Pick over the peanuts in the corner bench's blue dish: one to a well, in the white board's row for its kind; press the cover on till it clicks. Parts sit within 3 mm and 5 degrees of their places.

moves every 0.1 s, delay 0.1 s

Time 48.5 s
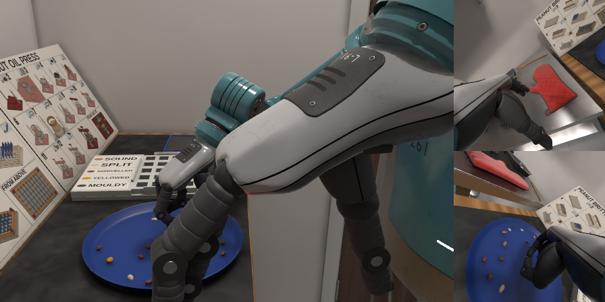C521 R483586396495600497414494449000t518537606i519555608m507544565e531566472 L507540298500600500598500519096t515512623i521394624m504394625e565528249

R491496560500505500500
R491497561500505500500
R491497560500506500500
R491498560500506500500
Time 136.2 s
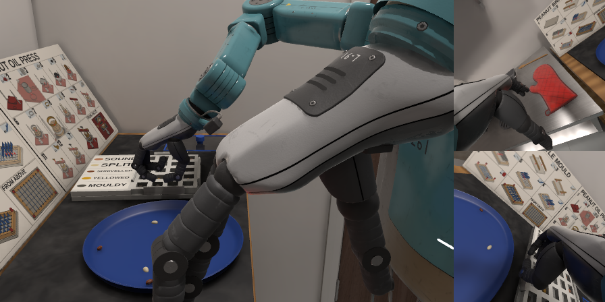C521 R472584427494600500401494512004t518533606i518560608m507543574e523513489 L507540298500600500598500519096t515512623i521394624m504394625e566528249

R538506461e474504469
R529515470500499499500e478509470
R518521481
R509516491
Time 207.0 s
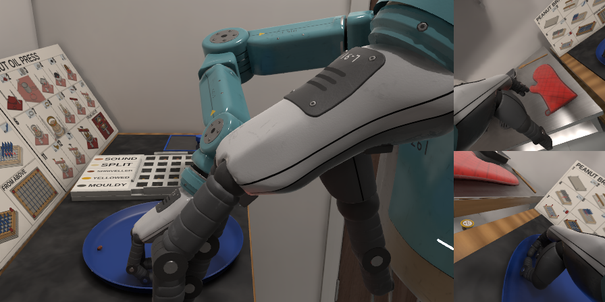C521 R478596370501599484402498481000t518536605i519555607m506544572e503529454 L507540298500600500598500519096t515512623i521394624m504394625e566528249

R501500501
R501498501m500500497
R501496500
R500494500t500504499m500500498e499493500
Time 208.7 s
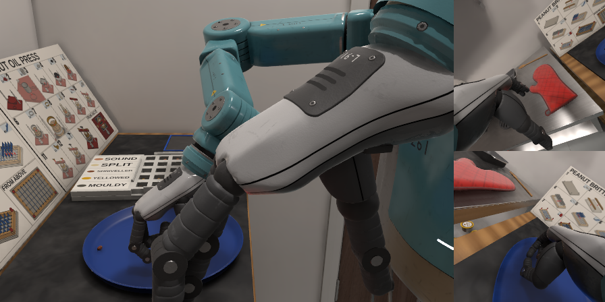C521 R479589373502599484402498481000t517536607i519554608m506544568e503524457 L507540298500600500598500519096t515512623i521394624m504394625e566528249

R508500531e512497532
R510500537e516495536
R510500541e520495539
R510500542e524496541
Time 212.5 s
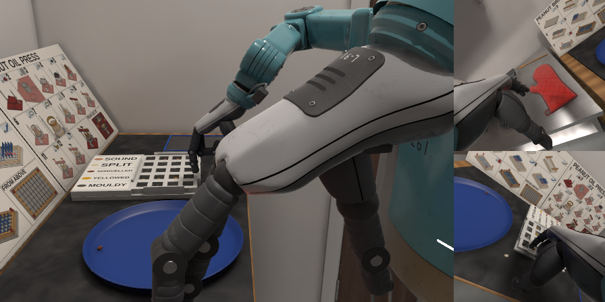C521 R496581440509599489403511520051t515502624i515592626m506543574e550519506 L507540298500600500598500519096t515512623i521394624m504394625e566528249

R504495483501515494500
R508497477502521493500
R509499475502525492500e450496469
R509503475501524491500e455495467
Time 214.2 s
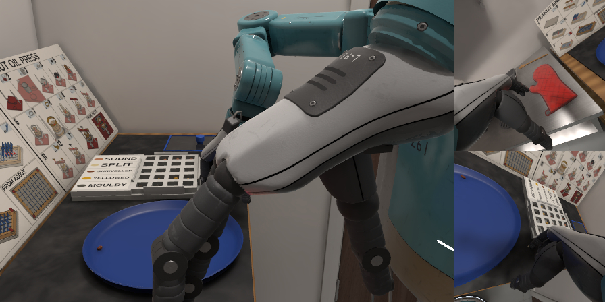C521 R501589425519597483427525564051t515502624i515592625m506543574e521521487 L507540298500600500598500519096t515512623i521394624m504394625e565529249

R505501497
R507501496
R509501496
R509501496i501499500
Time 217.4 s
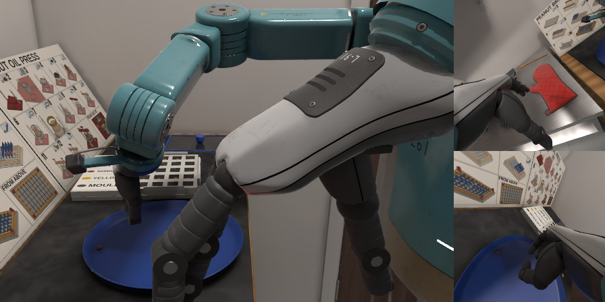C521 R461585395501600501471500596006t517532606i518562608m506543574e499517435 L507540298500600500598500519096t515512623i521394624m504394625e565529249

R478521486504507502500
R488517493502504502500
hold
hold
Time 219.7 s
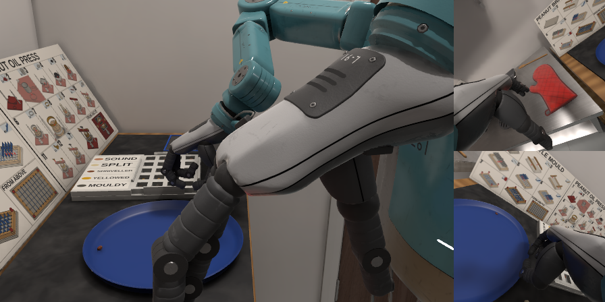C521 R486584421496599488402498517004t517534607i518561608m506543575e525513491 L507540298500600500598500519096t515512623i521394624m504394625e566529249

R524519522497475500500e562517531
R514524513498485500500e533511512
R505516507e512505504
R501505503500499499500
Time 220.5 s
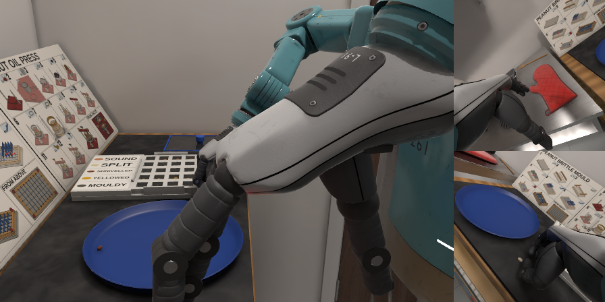C521 R498592432502599483402498478004t517534607i518561608m506543575e552520507 L507540298500600500598500519096t515512623i521394624m504394625e566528249

hold
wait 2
R501504495500502500500
R502508490500503500500e485503493
R502510492
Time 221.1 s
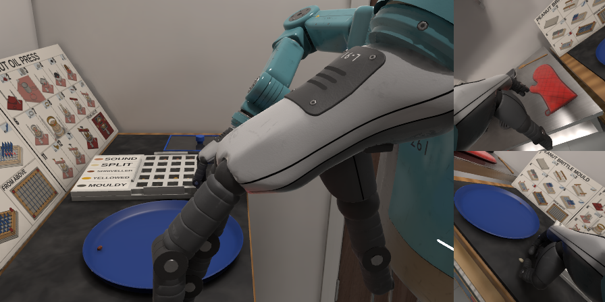C521 R498593430502599483402498480004t517534607i518561608m506543575e551520506 L507540298500600500598500519096t515512623i521394624m504394625e565528249

R501509497500501500500
R500508500
R501508500
R500505500
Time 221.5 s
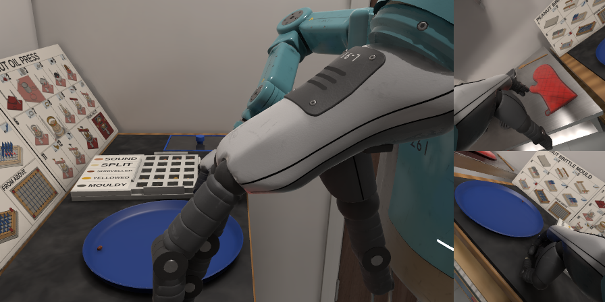C521 R498597429501599483402498481004t517534606i518561608m506543575e547522505 L507540298500600500598500519096t515512623i521394624m504394625e565529249

Rt500499500
Rt500504501i500495500
hold
Rt500504501i500495500
Ri500495500
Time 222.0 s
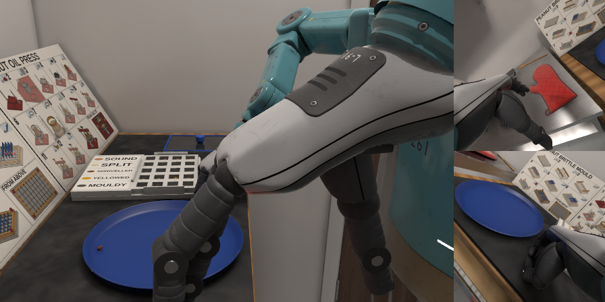C521 R498597429501599483402498481000t517536606i518558608m506543575e546522504 L507540298500600500598500519096t515512623i521394624m504394625e565529249

Ri501495500
Rt500498500i500499499m500500499
Rt500500499i500498498m500500497
hold
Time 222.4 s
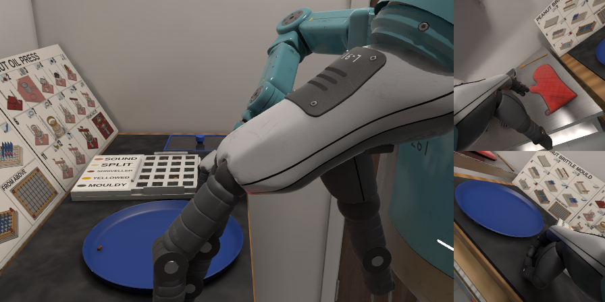C521 R498597429501599483402498481000t518537606i519555608m506543575e546522504 L507540298500600500598500519096t515512623i521394624m504394625e565529249

Rt500502499i500497499m500500497
Rm500500497
R501501501
R501499501m500500497
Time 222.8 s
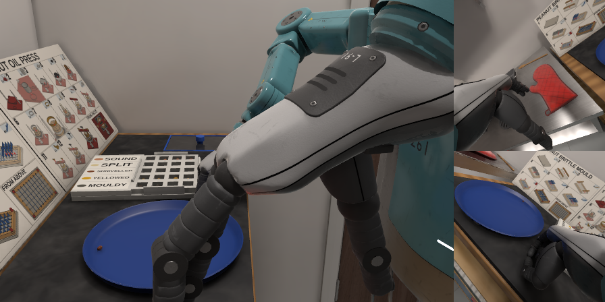C521 R498597429501599483402498481000t517536605i519555607m507544571e546522504 L507540298500600500598500519096t515512623i521394624m504394625e565529249

R500496501
R500494500
R500494500m500501498
R500493500
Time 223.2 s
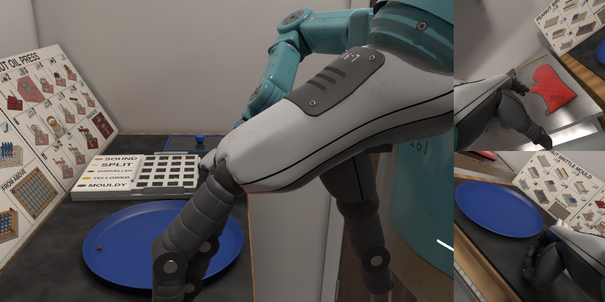C521 R498596429501599483402498482000t517536606i519554608m507544568e547521505 L507540298500600500598500519096t515512623i521394624m504394625e565529249

R500492500
R500491500
R500493500
Rm500499501
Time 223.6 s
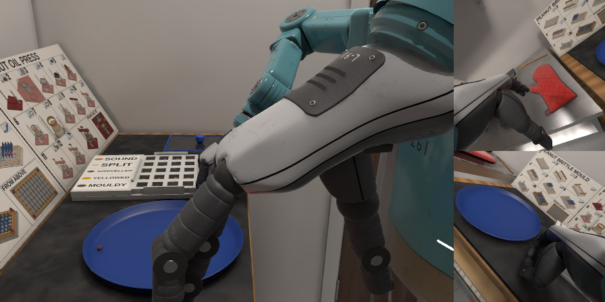C521 R498593429501599483402498481000t517536606i519554608m507545566e549521505 L507540298500600500598500519096t515512623i521394624m504394625e565529249

hold
hold
R499497503
R499494507
R498492512
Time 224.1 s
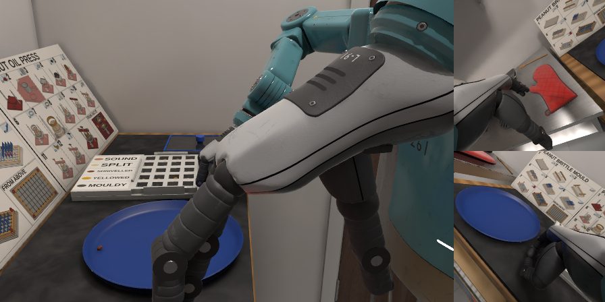C521 R498592429501599483402498482000t517536606i519554608m507544567e550521506 L507540298500600500598500519096t515512623i521394624m504394625e565529249

R498493517
R497496524
R495498530
R495500535
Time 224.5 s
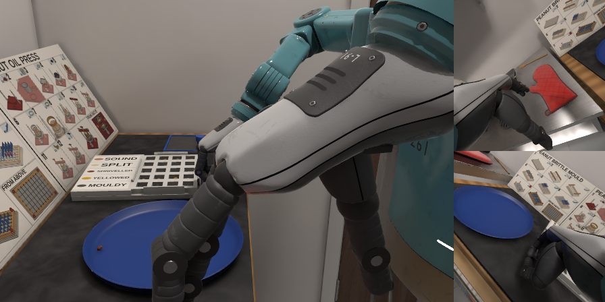C521 R497589436501599483402498481000t517536606i519554608m507544567e559520508 L507540298500600500598500519096t515512623i521394624m504394625e565529249

R495500538
R494500539t500500501i500499500m500500501
R494500538t500500502i500499501m500500507
R496500525t500503502
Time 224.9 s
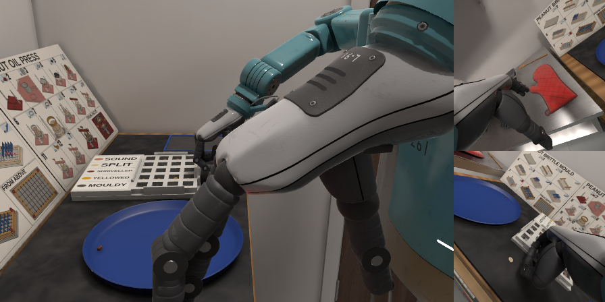C521 R495589452501599483402498482000t518538605i519552607m507544567e571520510 L507540298500600500598500519096t515512623i521394624m504394625e566529249

Rt500504501
Rt500505500i500499500
R500500500t500502499i500497499m499500500
Rt501502498i501496498m500500497
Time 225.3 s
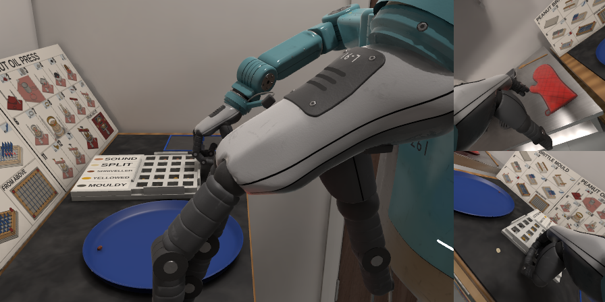C521 R494589458501599483402498481000t517540607i519552608m507543574e574519510 L507540298500600500598500519096t515512623i521394624m504394625e566529249

hold
Rm500500497
Rt500502499m500500497
hold
R500496499500497500500t500501499i500500499m500500499
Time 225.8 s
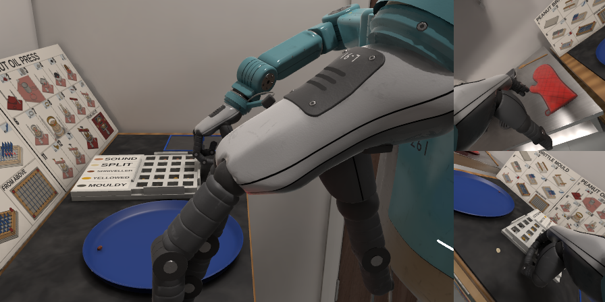C521 R494589459501599483402498482000t518540606i520551608m506544570e575519510 L507540298500600500598500519096t515512623i521394624m504394625e565529249

R500491497500491500500t500496500i499505500m500500502
R500490495501482501500t500492501i499510500
R500492492502473501500t500492500i499510500m500500502
R500495490502467502500i499507500m500500502
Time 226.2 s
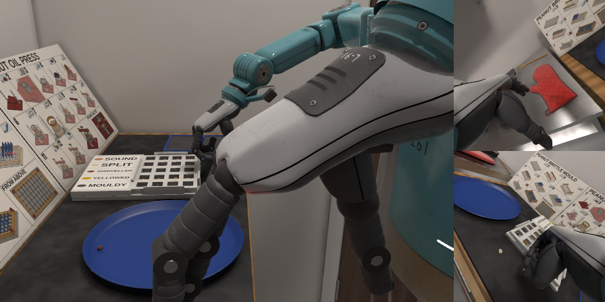C521 R494585457504599485407498464001t518535607i519558608m507543571e574518510 L507540298500600500598500519096t515512623i521394624m504394625e565529249

R500496489502464502500m500500503
R501497489502464503500
R501497489501464503500
R501498489501464503500
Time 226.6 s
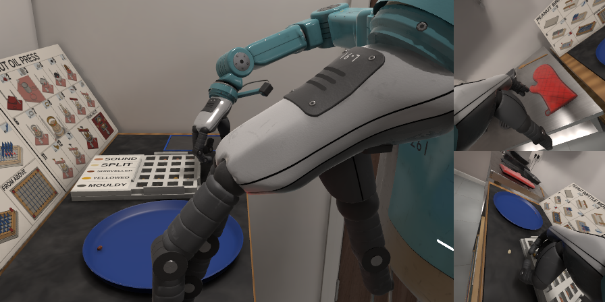C521 R495584453507599491437497422007t518532606i518563608m507543574e567518510 L507540298500600500598500519096t515512623i521394624m504394625e565529249

R501499489501464503500i500499500
R501500490500465503500
R502501490500465503500
R502503490500464503500
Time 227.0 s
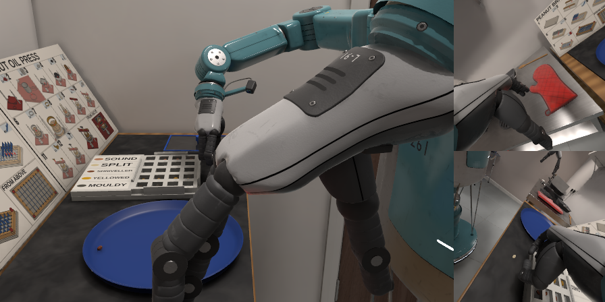C521 R495583448506600495484496401007t518531606i518562608m507543574e555519507 L507540298500600500598500519096t515512623i521394624m504394625e565529249

R502503490500464503500
R502504490499465503500e469501486
R502505490499465502500e469499484
R501511492499471502500e472502484
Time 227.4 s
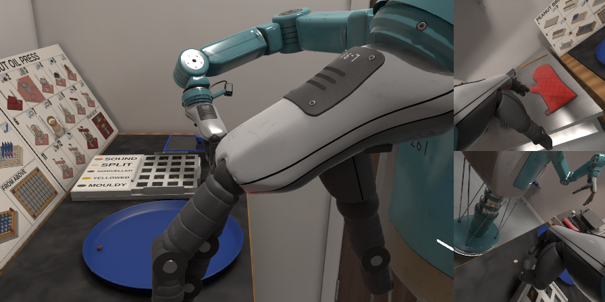C521 R496585444504600496536495407006t518531606i518562608m507543574e542520503 L507540298500600500598500519096t515512623i521394624m504394625e565528249

R501522494499480501500e479506487
R501522497499489501500e488506492
R501511499
R501503500500499500500
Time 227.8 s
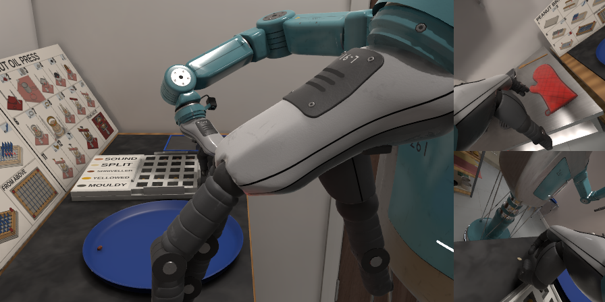C521 R496592442503600495559494420006t518531606i518562608m507543574e533522497 L507540298500600500598500519096t515512623i521394624m504394625e565529249

hold
R500500500
hold
hold
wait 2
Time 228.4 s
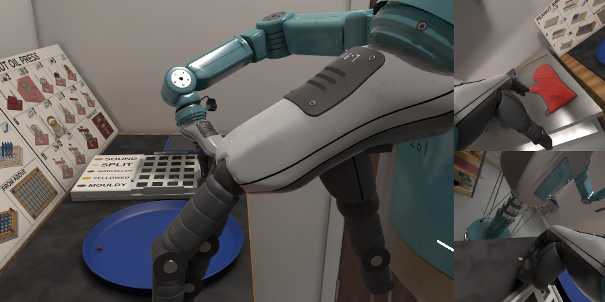C521 R496592442503600495559494420006t518531606i518562608m507543574e533522497 L507540298500600500598500519096t515512623i521394624m504394625e565529249

R500500501500499500500t500501500
R500501501t500502499i500498499m500500499
R502505502501499500500t500502500i500499500m500500501
R504509503i500498499m499500500
R504510503t500502499i500498499m500500497
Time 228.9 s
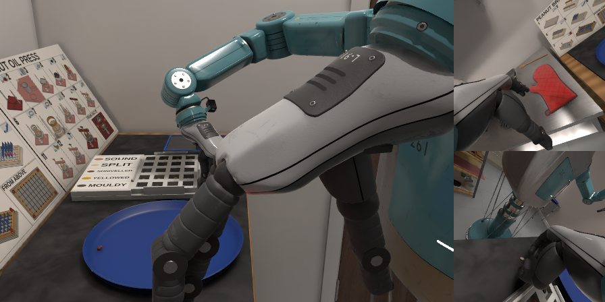C521 R497594443503600496560495421004t518533606i518561607m507543574e533522497 L507540298500600500598500519096t515512623i521394624m504394625e565529249

R502509501t500500501i500500501m500501500
R500507500t500501500i500499500
R500505500t500499501i500501501m500500502
R500503500
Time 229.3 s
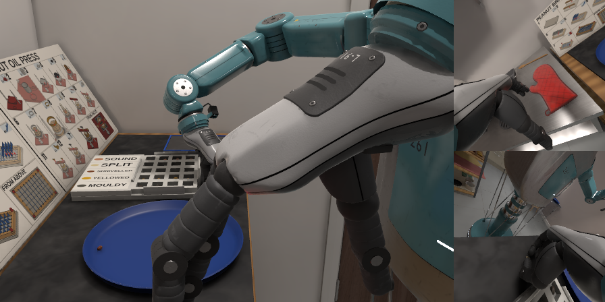C521 R498597443503600496560495420003t518534606i518560608m506544574e533523497 L507540298500600500598500519096t515512623i521394624m504394625e565529249

hold
Rt500502500i500497500
Rt500504500i500495500
hold
Rt500503501i501495501
Ri501496501
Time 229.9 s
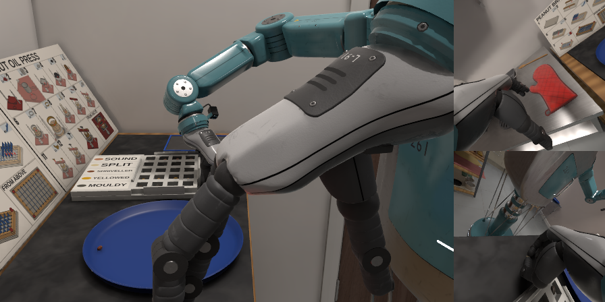C521 R498597443503600496560495420000t518537606i519556607m506543574e533523497 L507540298500600500598500519096t515512623i521394624m504394625e565529249

Ri501496500
Rt500498499i500499499
Rt500500498i500498498m500500497
hold
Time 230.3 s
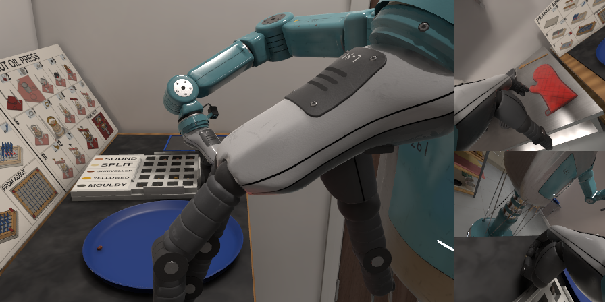C521 R498597443503600496560495420000t518538606i519554608m506543574e533523497 L507540298500600500598500519096t515512623i521394624m504394625e565529249

Rt500503499i500497499m500500497
Rt500502500m500500497
R500500501m500500497
R500498501m500500497
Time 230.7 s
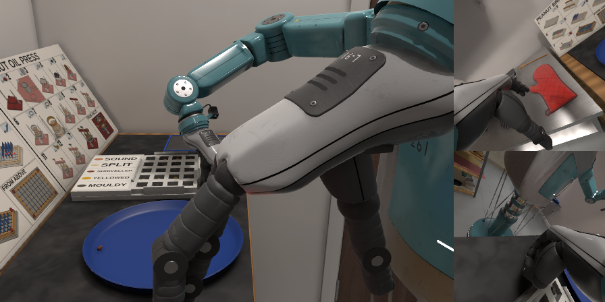C521 R498597443503600496560495421000t518538605i519553607m507544570e533523497 L507540298500600500598500519096t515512623i521394624m504394625e565529249

R500496500m500500497
R500494500
R500493500t500501500
R499492500m500500501
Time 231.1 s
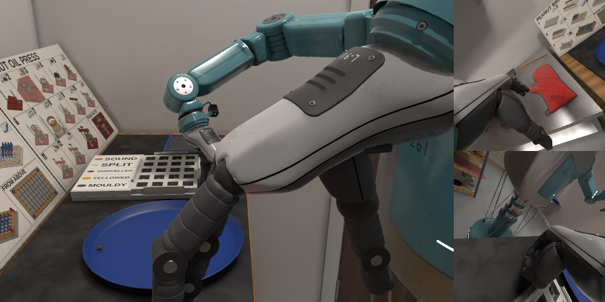C521 R498596443503600496561495421000t518538605i519553608m507544567e533523497 L507540298500600500598500519096t515512623i521394624m504394625e565529249

R499492500
R500492500
hold
hold
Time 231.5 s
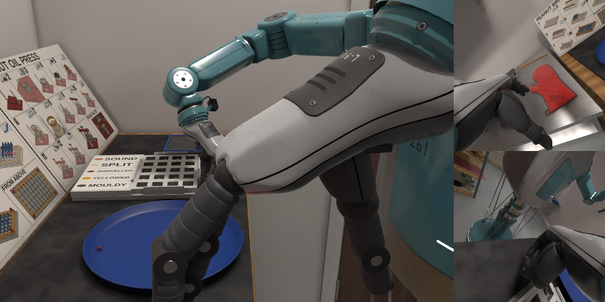C521 R498592443503600496561495421000t518538605i519553608m507544567e534522498 L507540298500600500598500519096t515512623i521394624m504394625e565529249

R500500500
hold
R500499500
R499496503
R498493507
R497492512
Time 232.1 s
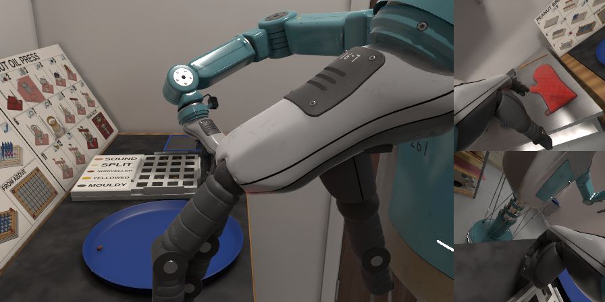C521 R498591444503600496561495421000t518538605i519553608m507544567e534522498 L507540298500600500598500519096t515512623i521394624m504394625e565529249

R497493518
R495496525
R493498530
R491500535
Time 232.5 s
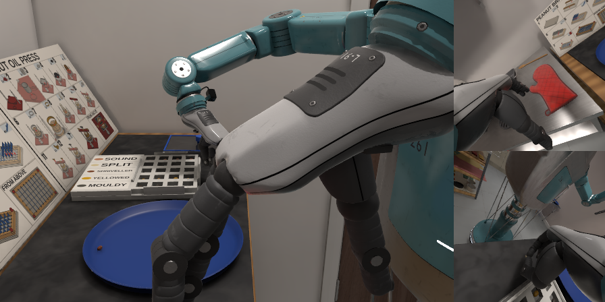C521 R496589451503600496560495420000t518538605i519553608m507544567e537521500 L507540298500600500598500519096t515512623i521394624m504394625e565529249

R488500536
R481500528500499500500e488498493
R474500516
R473500506
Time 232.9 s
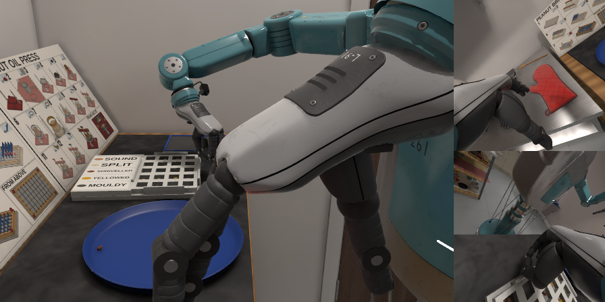C521 R491588465503600495561494421000t518538605i519553608m507544567e536521499 L507540298500600500598500519096t515512623i521394624m504394625e565529249

R478501501
R485501500
R491502499
R496502499
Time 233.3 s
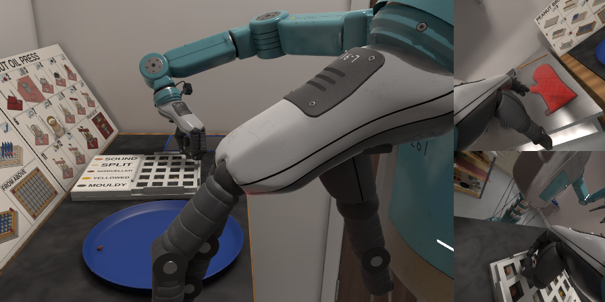C521 R482589467503600496561494421000t518538605i519553608m507544567e528522493 L507540298500600500598500519096t515512623i521394624m504394625e565529249

hold
hold
hold
R500503500
R500506500
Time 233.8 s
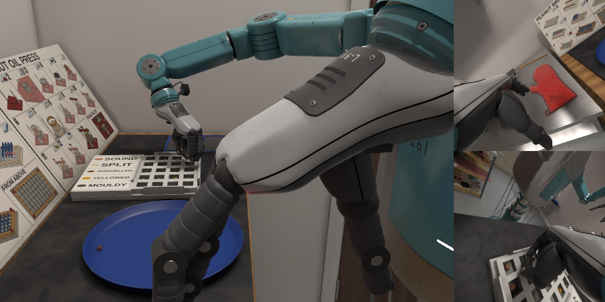C521 R481589467503600496561495421000t518538605i519553608m507544567e527522493 L507540298500600500598500519096t515512623i521394624m504394625e565529249

R500505500t500501500i500499500
Rt500499500i500501500
Rt500498500i500502500
Rt500497500i500502500
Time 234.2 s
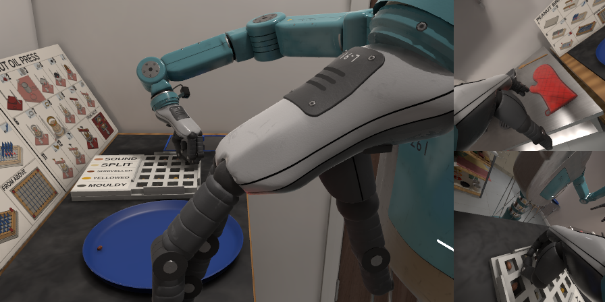C521 R481591467503600496561495421000t518538606i519554608m507544568e527523492 L507540298500600500598500519096t515512623i521394624m504394625e565529249

Rt500497500i499503500
Rt500497501i499506500m500500502
Rm500499504
hold
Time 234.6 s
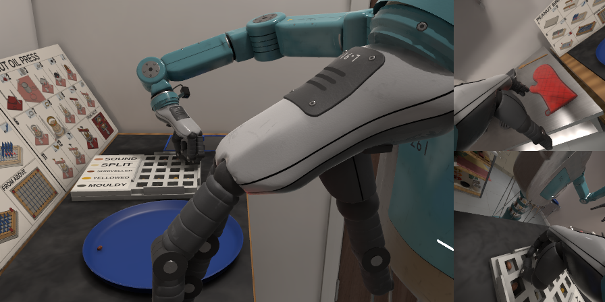C521 R481591467503600496561495421001t518534606i518557608m507544568e527523492 L507540298500600500598500519096t515512623i521394624m504394625e565529249

Rm500499503
Rm500500502
R500495500m500500502
R499488499500501500500t500497500i500503500
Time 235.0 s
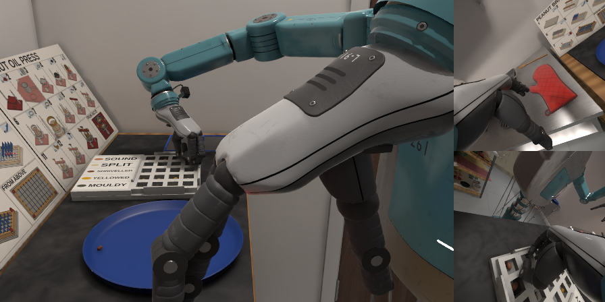C521 R481591467503600496561495421004t518533606i518561608m507543572e527523492 L507540298500600500598500519096t515512623i521394624m504394625e565529249

R496475492501502501500t499492500i499508500m500501501
R491466482502503502500t499487501i498513500
R483473465503505503500t498484504i498516502
R475487450505506503500t497484510i498517510e478491480
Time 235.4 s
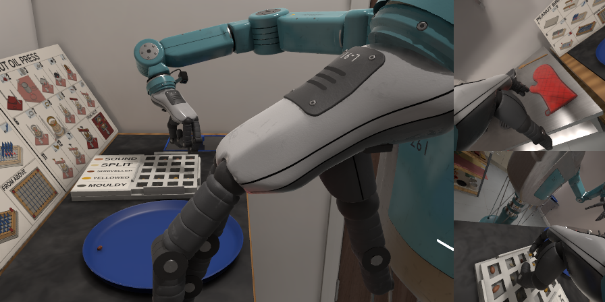C521 R478580461501600498558498419019t517523607i517571608m507543574e527520493 L507540298500600500598500519096t515512623i521394624m504394625e565529249

R472495443506507503500t498485514i499514516e473492473
R471496442506508504500t501486513i500509513e472494469
R472498443506508505500t502493508i501504507e473495466
R472500443506508504500t502497503i500503502
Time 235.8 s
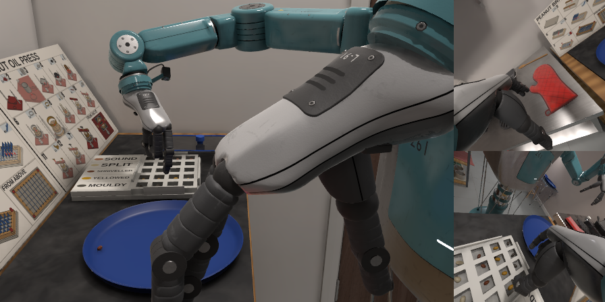C521 R465577438497600507549508413047t515504623i515589624m507543574e517517483 L507540298500600500598500519096t515512623i521394624m504394625e565528249

R472502443506508504500t500499501
R472503443506508504500t499499500
R471504443507508504500i500501500
R473507445506508504500t499499500
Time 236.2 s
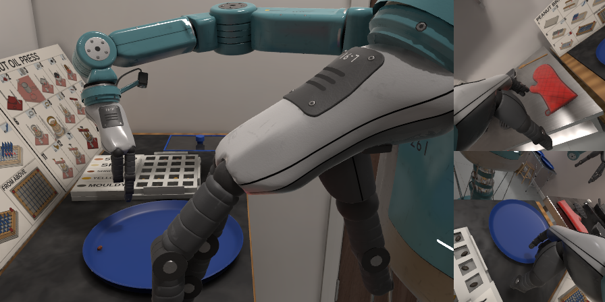C521 R453578415493598517538519410050t516503624i515591625m507543574e505516464 L507540298500600500598500519096t515512623i521394624m504394625e565529249

R479514457505506503500e489506446
R486518474503504502500
R493513489
R498506497
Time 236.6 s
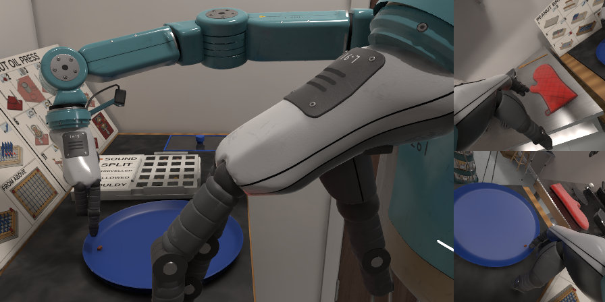C521 R445583399492597524530526408051t515502624i515592625m507543574e500519441 L507540298500600500598500519096t515512623i521394624m504394625e565529249

hold
hold
R499506500
R499511500
